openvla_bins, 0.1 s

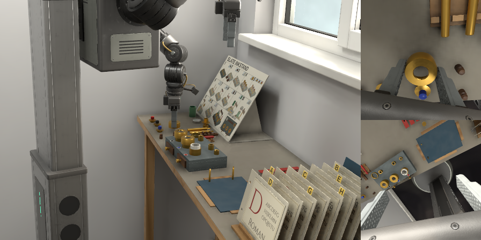R 145 -242 1582, -2 95 30, 2 30 -95, 110. L -25 10 2160, -2 95 30, -2 30 -95, 48. Base. Camera 701, 3 -95 -30

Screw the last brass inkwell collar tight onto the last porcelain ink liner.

128 128 128 128 128 128 255 131 124 115 128 111 123 99 128 128 128
